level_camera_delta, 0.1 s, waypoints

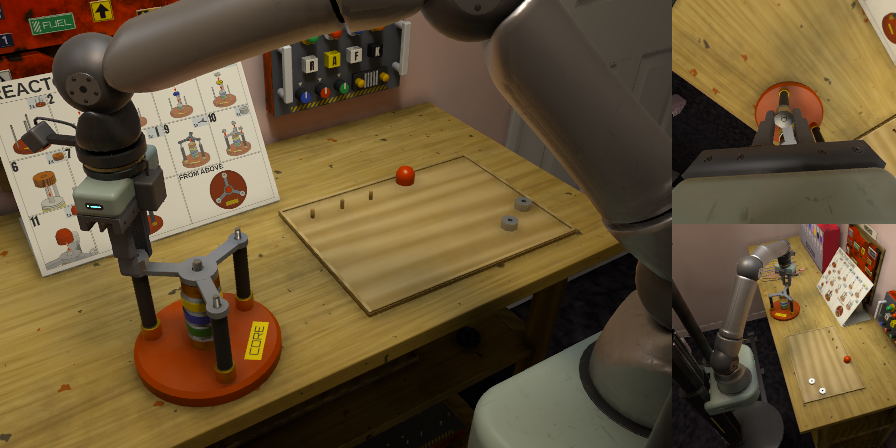R -229 469 595, 0 100 0, 16 0 99, 25. Base. Camera 1479, 1 58 82, 100 -1 0

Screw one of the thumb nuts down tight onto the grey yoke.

R499499500500515500475 B500500500
